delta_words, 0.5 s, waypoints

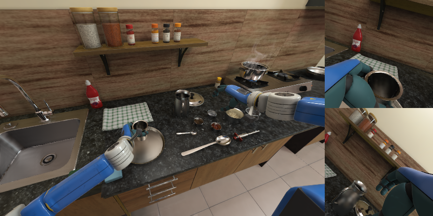R 261 335 468, -24 84 49, -36 -55 75, 58, tips 15 10 124, 21 83 125, 4 83 125. L -106 472 422, 55 55 62, 75 0 -66, 53, tips 16 -12 124, 21 -79 125, 4 -81 125. Base. Head -9 38. Camera 1419, 0 62 78, 100 0 0

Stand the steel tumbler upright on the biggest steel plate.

R right 0 open 1t500499500i500500500m500500499 L left 1 down 54 near 1 tipaway 0 close 15t500485498i500509499m500506499 B500500500 E500500
